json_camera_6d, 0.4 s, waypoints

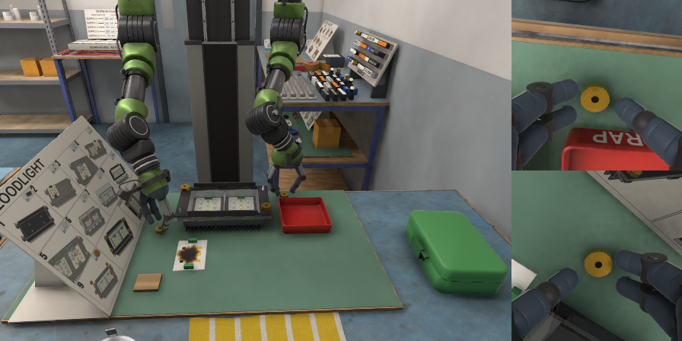R -248 129 845, 0 87 50, -74 -34 58, 28, tips 0 -23 145, 12 22 147, -12 22 147. L 88 54 993, -1 87 50, 100 -2 5, 29, tips 0 23 146, 12 -22 147, -12 -23 147. Base. Camera 1347, 1 -87 -50
{"right": {"position": [-0.248, 0.129, 0.845], "rotation": [-0.672, 0.367, -0.643, -0.740, -0.339, 0.580], "gripper": 0.028, "thumb": [0.000, -0.023, 0.145], "index": [0.012, 0.022, 0.147], "middle": [-0.012, 0.022, 0.147]}, "left": {"position": [0.088, 0.054, 0.993], "rotation": [-0.054, -0.500, 0.865, 0.998, -0.021, 0.051], "gripper": 0.029, "thumb": [0.000, 0.023, 0.146], "index": [0.012, -0.022, 0.147], "middle": [-0.012, -0.023, 0.147]}, "base": [0.000, 0.000, 0.000]}

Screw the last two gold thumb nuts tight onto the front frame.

{"right": {"position": [-0.249, 0.146, 0.855], "rotation": [-0.672, 0.367, -0.643, -0.741, -0.337, 0.581], "gripper": 0.028, "thumb": [0.000, -0.023, 0.145], "index": [0.012, 0.022, 0.147], "middle": [-0.012, 0.023, 0.147]}, "left": {"position": [0.088, 0.066, 0.999], "rotation": [-0.054, -0.498, 0.865, 0.999, -0.021, 0.049], "gripper": 0.029, "thumb": [0.000, 0.024, 0.146], "index": [0.012, -0.022, 0.147], "middle": [-0.012, -0.023, 0.147]}, "base": [0.000, 0.000, 0.000]}
